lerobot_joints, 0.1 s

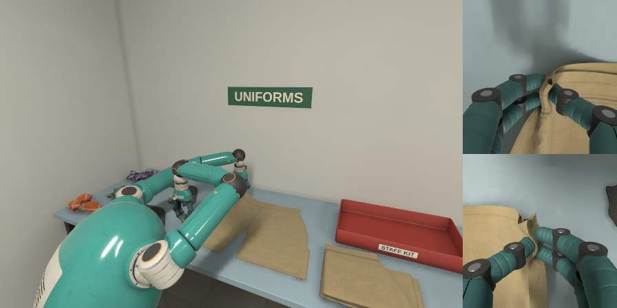R joints 148 25 -76 104 115 -84 -9, 300 131 108, -2 3 -100, -51 86 4, 0, tips 0 -12 145, 12 3 146, -12 2 146. L joints 121 54 -70 55 -99 95 -33, 707 270 65, 14 12 -98, 51 -86 -3, 0, tips 0 14 144, 12 -3 146, -12 -4 146. Torso joints 304. Base. Camera -29 -841 735, 49 81 -32, 85 -53 -3
{"right_j1.pos": 147.6, "right_j2.pos": 24.9, "right_j3.pos": -75.7, "right_j4.pos": 104.2, "right_j5.pos": 114.8, "right_j6.pos": -83.8, "right_j7.pos": -9.5, "right_grip.pos": 0, "right_thumb_x.pos": 0.0, "right_thumb_y.pos": -12.1, "right_thumb_z.pos": 145.0, "right_index_x.pos": 11.5, "right_index_y.pos": 2.7, "right_index_z.pos": 146.0, "right_middle_x.pos": -11.5, "right_middle_y.pos": 2.2, "right_middle_z.pos": 146.0, "left_j1.pos": 121.2, "left_j2.pos": 54.1, "left_j3.pos": -70.2, "left_j4.pos": 54.6, "left_j5.pos": -98.8, "left_j6.pos": 95.3, "left_j7.pos": -32.7, "left_grip.pos": 0, "left_thumb_x.pos": 0.0, "left_thumb_y.pos": 14.0, "left_thumb_z.pos": 144.2, "left_index_x.pos": 11.5, "left_index_y.pos": -3.3, "left_index_z.pos": 146.3, "left_middle_x.pos": -11.5, "left_middle_y.pos": -3.6, "left_middle_z.pos": 146.1, "t1.pos": 304.2, "forward.pos": 0.0, "left.pos": 0.0, "turn_left.pos": 0.0}

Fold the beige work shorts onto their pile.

{"right_j1.pos": 147.0, "right_j2.pos": 29.3, "right_j3.pos": -73.1, "right_j4.pos": 105.2, "right_j5.pos": 116.8, "right_j6.pos": -85.2, "right_j7.pos": -11.5, "right_grip.pos": 0, "right_thumb_x.pos": 0.0, "right_thumb_y.pos": 18.8, "right_thumb_z.pos": 125.9, "right_index_x.pos": 11.5, "right_index_y.pos": -20.0, "right_index_z.pos": 132.5, "right_middle_x.pos": -11.5, "right_middle_y.pos": -20.9, "right_middle_z.pos": 131.8, "left_j1.pos": 123.2, "left_j2.pos": 52.2, "left_j3.pos": -71.6, "left_j4.pos": 54.3, "left_j5.pos": -101.2, "left_j6.pos": 96.1, "left_j7.pos": -31.3, "left_grip.pos": 0, "left_thumb_x.pos": 0.0, "left_thumb_y.pos": -14.9, "left_thumb_z.pos": 127.6, "left_index_x.pos": 11.5, "left_index_y.pos": 21.0, "left_index_z.pos": 132.0, "left_middle_x.pos": -11.5, "left_middle_y.pos": 19.9, "left_middle_z.pos": 132.1, "t1.pos": 304.2, "forward.pos": 0.0, "left.pos": 0.0, "turn_left.pos": 0.0}
